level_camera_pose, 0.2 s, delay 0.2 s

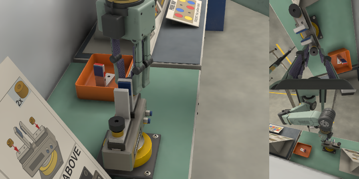R -26 385 611, 0 100 0, -83 0 55, 32. Camera 523, -3 56 83, 100 5 0
R494596403500600500417500555032

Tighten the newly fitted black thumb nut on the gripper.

R494596403500600500417500556000
